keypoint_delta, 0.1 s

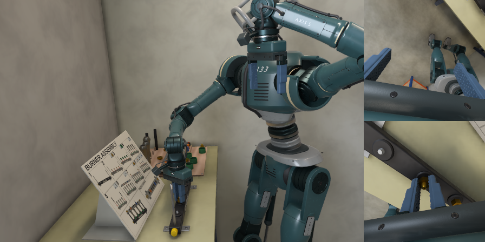R -55 568 1123, 1 100 -1, -70 1 71, 16. L 221 140 894, 0 100 -1, -39 0 92, 110. Base. Camera 615, -2 24 97, 100 8 0

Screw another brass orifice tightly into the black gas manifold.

R500501501482500505521500492 L500500500
